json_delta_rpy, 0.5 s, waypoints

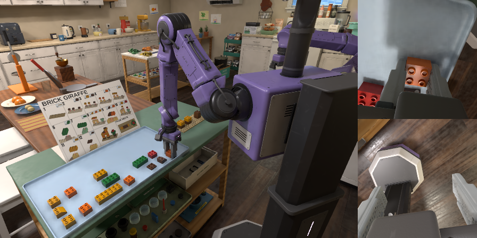R 355 -260 291, 0 0 -100, 0 -100 0, 94. L 314 339 20, 0 0 -100, -85 -52 0, 31. Base. Camera -465 564 618, 84 -29 -46, -34 -94 -2

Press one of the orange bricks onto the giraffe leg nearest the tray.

{"left": {"position": {"x": 44.4, "y": -19.5, "z": 55.2}, "rotation": {"roll": 0.0, "pitch": -0.1, "yaw": 0.0}, "grip": 0.23}, "base": {"forward": 0.1, "left": 0.0, "turn_left": 0.0}}
